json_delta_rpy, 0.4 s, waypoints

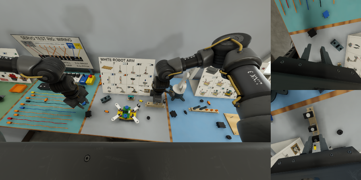R 440 -140 886, 0 0 -100, -99 11 0, 22. L 378 326 945, 0 -1 -100, 88 -48 0, 32. Base. Head 0 55. Camera 122 0 1473, 57 0 -82, 0 -100 0

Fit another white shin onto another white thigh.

{"right": {"position": {"x": -16.5, "y": 14.7, "z": 110.8}, "rotation": {"roll": -0.3, "pitch": 0.5, "yaw": 15.3}, "grip": 0.00}, "left": {"position": {"x": 0.2, "y": 0.1, "z": 0.1}}}
